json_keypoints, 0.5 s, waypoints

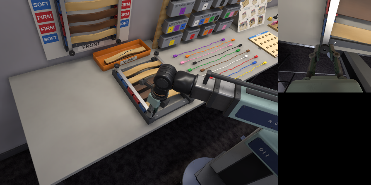R 354 -443 843, 0 0 -100, -97 -24 0, 27. Base. Camera 726 -148 1517, -43 -47 -77, -84 53 14
{"arm": {"points": [353.7, -442.5, 963.1, 376.6, -437.1, 843.1, 330.7, -448.4, 843.1]}, "base": [0.0, 0.0, 0.000]}

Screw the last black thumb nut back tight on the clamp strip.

{"arm": {"points": [353.9, -442.8, 963.7, 358.4, -451.6, 843.7, 348.9, -434.0, 843.7]}, "base": [-0.4, 0.0, 0.000]}
